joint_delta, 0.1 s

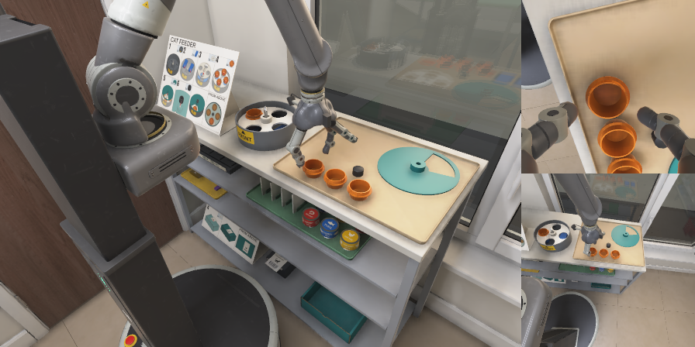R joints 20 31 -11 126 9 26 -33, 437 -213 80, 3 -1 -100, 95 -30 3, 69, tips 0 -48 176, 30 125 157, 0 45 178, -30 123 159. Torso joints 825. Base. Camera -212 -649 649, 54 56 -63, 66 -75 -9

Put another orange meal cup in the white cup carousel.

R504514506497507488501501t500500501i500500500m500500500r500502498 B500500500
